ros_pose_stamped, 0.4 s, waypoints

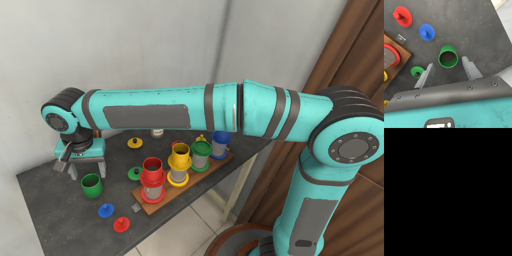R 489 499 86, 0 0 -100, 34 94 0, 67. Camera 32 492 613, 62 -46 -63, -51 -85 12
pose: {position: {x: 0.4891, y: 0.4992, z: 0.0863}, orientation: {x: -0.173, y: -0.985, z: 0.000, w: 0.000}}
gripper: {position: 0.0666}

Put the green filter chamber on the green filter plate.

pose: {position: {x: 0.4892, y: 0.4997, z: 0.0420}, orientation: {x: -0.173, y: -0.985, z: 0.000, w: 0.000}}
